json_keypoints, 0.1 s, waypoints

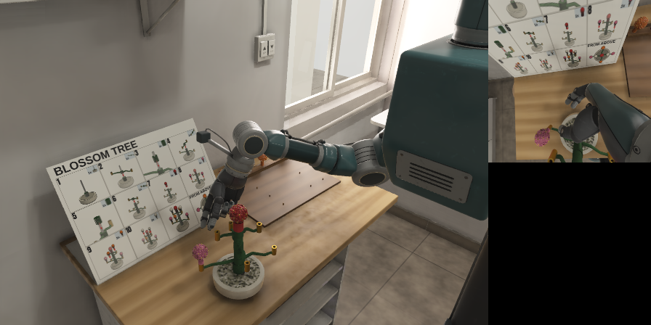R 447 188 137, -32 69 -65, 69 -30 -66, 44, tips 15 17 124, 24 77 126, 6 76 125, -10 40 66, -21 39 59. Camera -97 619 703, 61 -61 -50, -70 -71 1
{"arm": {"points": [485.5, 106.0, 215.9, 424.9, 198.0, 158.5, 469.3, 178.6, 116.5], "thumb": [14.8, 17.4, 124.5], "index": [24.0, 76.7, 125.8], "middle": [6.3, 76.4, 124.9], "ring": [-9.8, 40.3, 66.0], "little": [-21.0, 38.9, 59.4]}}

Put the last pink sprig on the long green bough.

{"arm": {"points": [499.0, 36.6, 202.9, 471.2, 143.6, 146.2, 506.4, 110.9, 103.7], "thumb": [14.8, 17.3, 124.5], "ring": [-9.8, 40.4, 65.1], "little": [-21.6, 38.7, 59.3]}}
